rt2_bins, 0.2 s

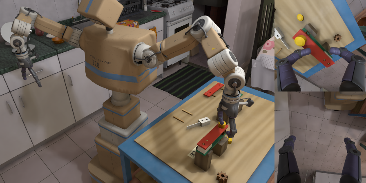R 370 -311 1017, 0 0 -100, 0 100 0, 126, tips 0 -74 146, 0 74 147. L 156 694 988, -1 0 -100, 75 66 0, 44, tips 0 31 130, 0 -30 131. Base. Camera 882 846 1630, -65 -52 -55, -59 80 -6

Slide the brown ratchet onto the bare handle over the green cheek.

0 128 128 128 128 128 128 0 128 128 128 128 128 128 150 139 114 128 127 95 167 128 128 128 128 128 128 128 128 128
